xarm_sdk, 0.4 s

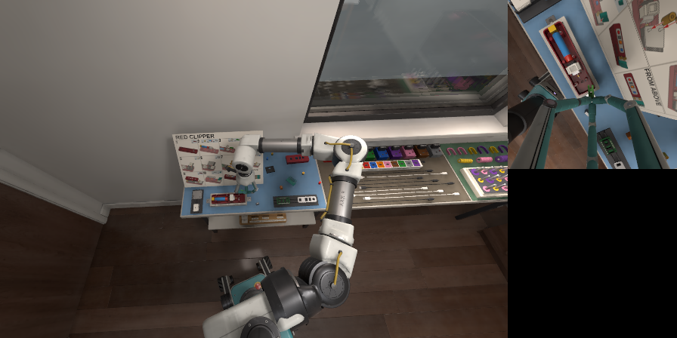R 488 -153 80, 0 0 -100, 25 -97 0, 0, tips 0 -8 199, 5 3 200, -5 3 199. Base. Head -22 60. Camera 101 -34 1010, 46 -19 -87, -38 -92 0
arm.set_servo_cartesian([488.0, -152.9, 80.0, 179.9, 0.2, 14.3])
arm.set_gripper_position(0)
arm.move_thumb(0.0, -7.7, 199.3)
arm.move_index(5.0, 3.1, 199.6)
arm.move_middle(-4.8, 2.6, 199.4)
base.move(0.0, 0.0, 0.0)
head.move(-22.5, 60.1)

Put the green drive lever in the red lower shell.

arm.set_servo_cartesian([486.6, -130.1, 54.1, 180.2, -0.2, 37.2])
arm.move_thumb(0.0, -2.7, 197.3)
arm.move_index(2.0, 0.1, 197.6)
arm.move_middle(-0.8, -1.4, 197.4)
base.move(-0.1, 0.1, 0.0)
